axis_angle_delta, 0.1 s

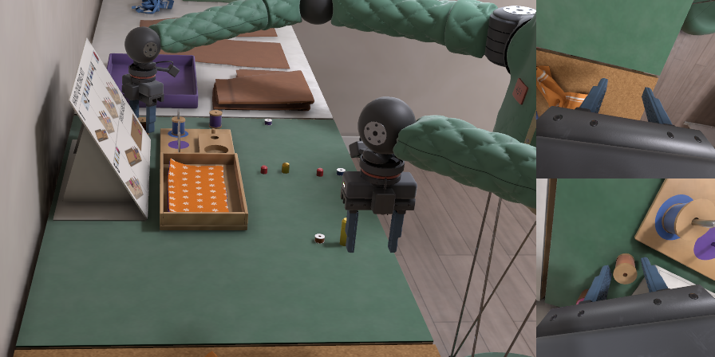R 933 -492 28, 1 0 -100, -55 84 0, 51. L 650 429 183, 0 0 -100, -99 11 0, 59. Camera 1134 1622 891, -22 -88 -43, -97 22 6

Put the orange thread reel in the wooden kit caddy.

right position: 0.0 -0.1 -0.3
left position: 0.0 0.0 0.0
